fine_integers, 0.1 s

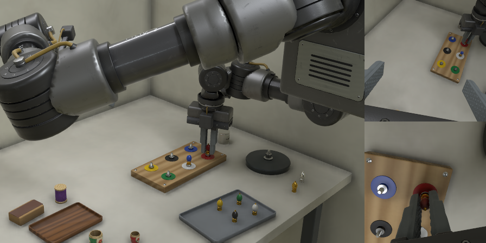R 520 -149 42, 0 0 -100, -92 -38 0, 12. L 590 198 278, 28 -74 -61, -96 -26 -11, 110. Base. Camera -351 988 771, 59 -69 -42, -75 -66 3
52018,-14929,4186,-26101,17434,-43,1222,58953,19824,27826,19267,-15521,10477,11000,0,0,0

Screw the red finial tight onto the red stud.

52028,-14910,4181,-20809,23512,-53,758,58978,19821,27814,19269,-15522,10478,11000,-5,-2,0
